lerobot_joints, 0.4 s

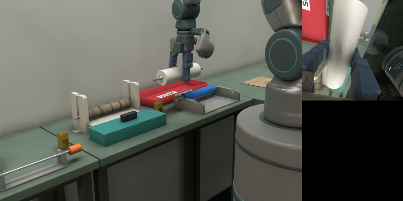R joints 12 25 115 1 40 -103, 503 -101 138, 0 1 -100, -100 1 0, 56. Torso joints 255. Base. Camera -365 861 454, 71 -64 -30, -68 -73 -3
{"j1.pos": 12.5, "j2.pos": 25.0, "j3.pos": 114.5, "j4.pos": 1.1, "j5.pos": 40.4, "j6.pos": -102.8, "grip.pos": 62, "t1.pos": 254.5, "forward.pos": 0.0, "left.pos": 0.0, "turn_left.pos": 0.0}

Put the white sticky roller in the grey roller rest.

{"j1.pos": 23.8, "j2.pos": 26.7, "j3.pos": 116.9, "j4.pos": 0.5, "j5.pos": 36.3, "j6.pos": -113.7, "grip.pos": 48, "t1.pos": 254.6, "forward.pos": 0.0, "left.pos": 0.0, "turn_left.pos": 0.0}
